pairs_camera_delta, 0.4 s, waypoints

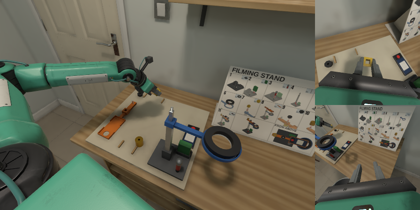R 459 190 274, -15 -6 99, 98 -12 14, 36. L -3 -65 730, 56 32 77, 53 58 -62, 23. Base. Head 34 42. Camera 600, 0 -74 -68

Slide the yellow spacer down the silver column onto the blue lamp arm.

L: position x=+21 y=+15 z=-142 rotation rx=-0.5 ry=+18.6 rz=+17.3 grip=-22 | base forward=+0 left=+0 turn_left=+0.0
